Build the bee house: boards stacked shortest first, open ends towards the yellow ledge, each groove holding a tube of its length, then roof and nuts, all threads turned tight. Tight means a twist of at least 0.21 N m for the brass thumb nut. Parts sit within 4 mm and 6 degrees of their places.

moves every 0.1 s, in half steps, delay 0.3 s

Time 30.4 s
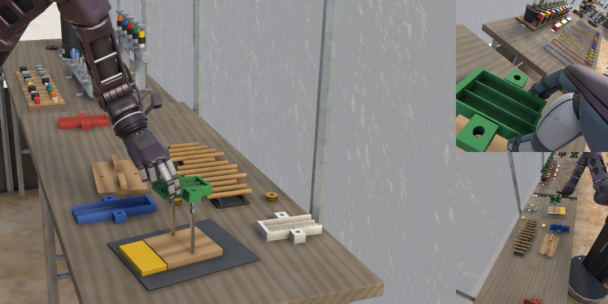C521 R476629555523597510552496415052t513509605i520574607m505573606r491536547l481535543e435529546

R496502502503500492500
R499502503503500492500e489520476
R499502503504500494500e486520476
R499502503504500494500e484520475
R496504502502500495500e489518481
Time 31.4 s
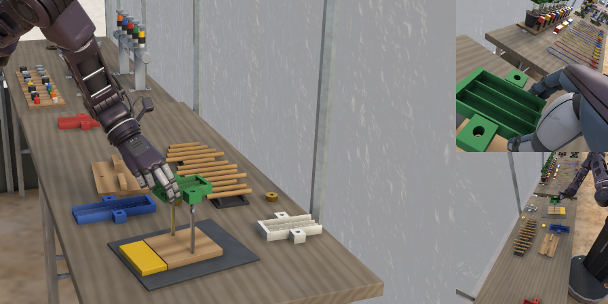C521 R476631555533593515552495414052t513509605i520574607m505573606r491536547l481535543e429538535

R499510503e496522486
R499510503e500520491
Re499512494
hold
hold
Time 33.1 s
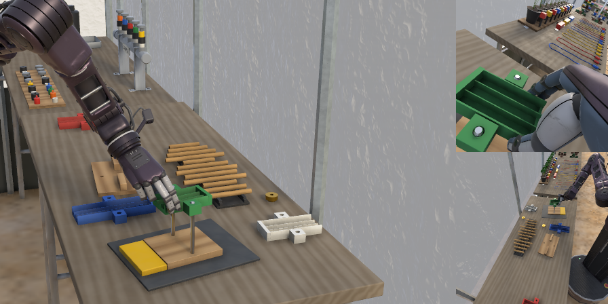C521 R476637555533593515552495414052t513509605i520574607m505573606r491536547l481535543e428548530

hold
hold
hold
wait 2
R499498503
hold
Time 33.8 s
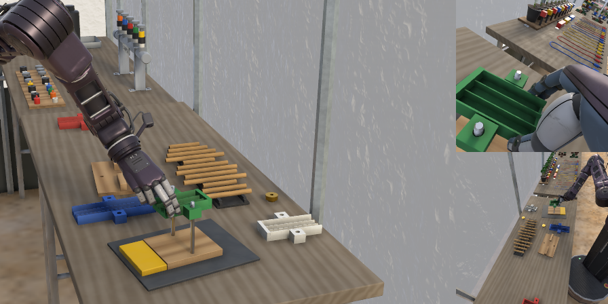C521 R476638555533593515552495414052t513509605i520574607m505573606r491536547l481535543e428549530

hold
R499512503
R499526503
R500538504e509538496
R499540503e503546492
R499542503e503544492
R499542503e505544496
R499542503e499550494
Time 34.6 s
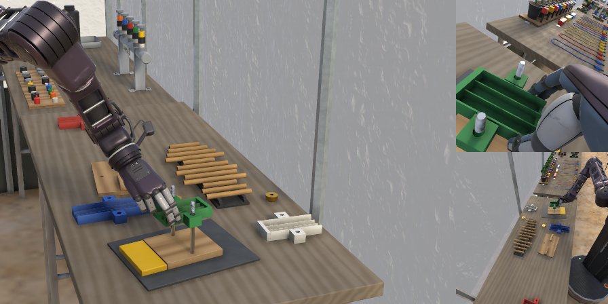C521 R476645555533593515552495414052t513509605i520574607m505573606r491536547l481535543e430555529

R499542503e490556489
R499538503
R498532501e485546492
R497520504e488532493
hold
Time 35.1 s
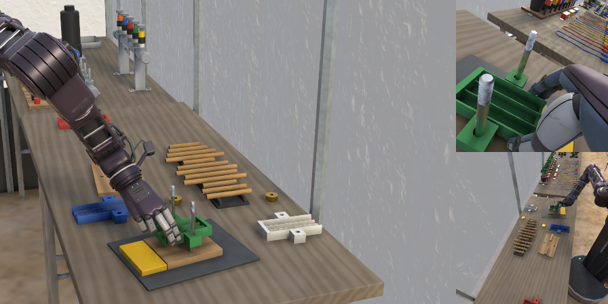C521 R476655555533593515552495414052t513509605i520574607m505573606r491536547l481535543e430567528

hold
hold
hold
Rt500515498i500497500m500489498
Rt500501500i500500501m500499500
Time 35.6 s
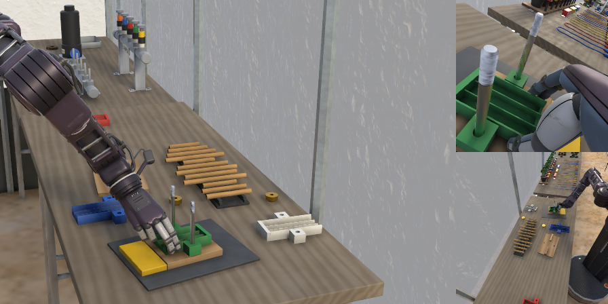C521 R476658555533593515552495414052t513509605i520574607m505573606r491536547l481535543e428571527

Rt500498500i500502500m500502500
Rt500496500i500504500m500504500
Rt500488500i500508499m500507500r500500501l500500501
Rt500490500i500510498r501497503l501498503
Rt500495500i500506499m500503500r500498505l500499503
Ri500501499r500499503l501498505
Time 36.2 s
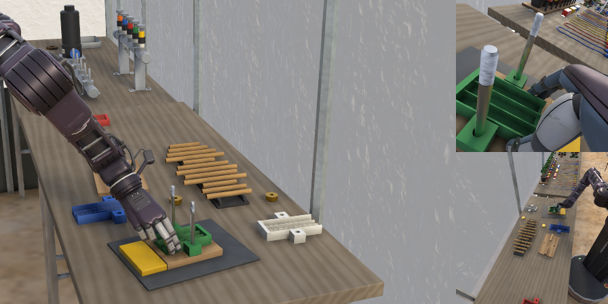C521 R476658555533593515552495414060t513505605i520578607m505576606r491536547l481535543e428571527

Ri500496500r500500502l500500503
Ri500496500r500501503
Rt500501500l500500501
Rr500500503l500500501
Rl500500501
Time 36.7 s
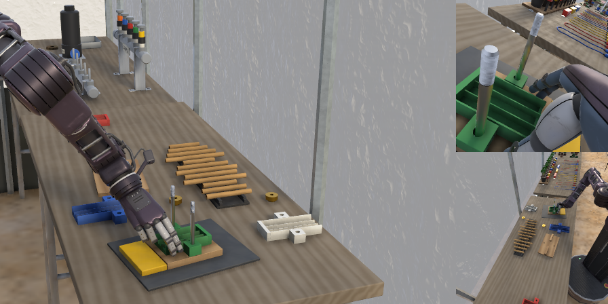C521 R476658555533593515552495414071t513497605i520582606m505581606r492534552l482533548e428571527

hold
Rr500500501
hold
Rl501499501
hold
R499488503
R499470503
R498444501
R498416501
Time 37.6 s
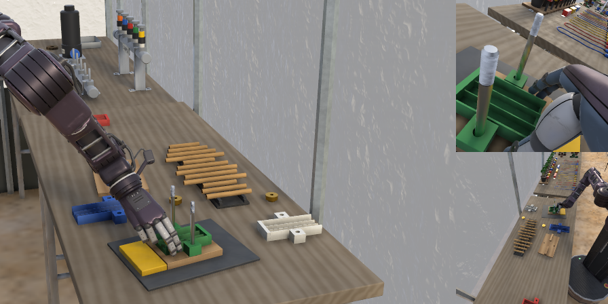C521 R476658555533593515552495414069t513498605i520580606m505581606r492534556l482533550e428571527

R498396501
R499390503
R499404503e477418502
R499428503e490428511
R500456504
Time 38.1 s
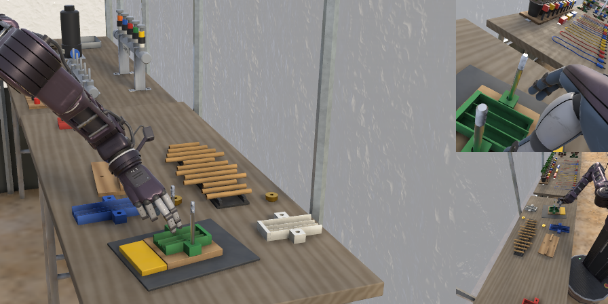C521 R476640555533593515551495414069t513498605i520580606m505581606r492534556l482533550e421557524

R502480504
hold
hold
hold
hold
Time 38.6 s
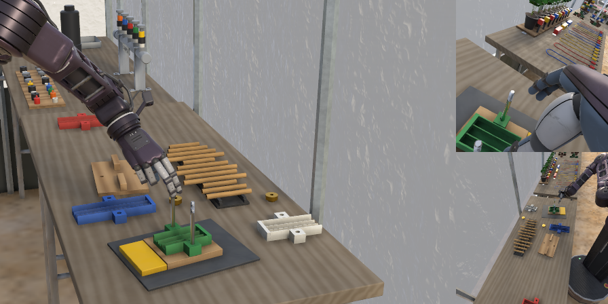C521 R476627555533593515552495414069t513498605i520580606m505581606r492534556l482533550e419547525

B501492504
B502479509
B503466515
B504458519
B505454521
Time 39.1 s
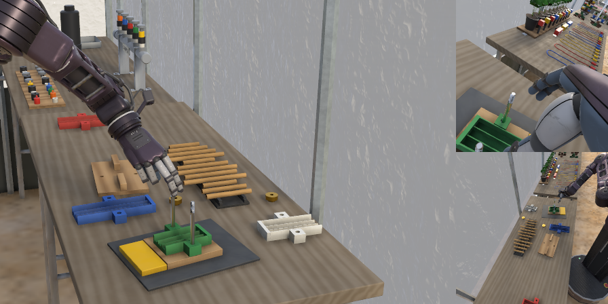C521 R479626556533593515553495415069t513498605i520580606m505581606r492534556l482533550e423547525

B505457519
B504467515
B502481509
R488494503
hold
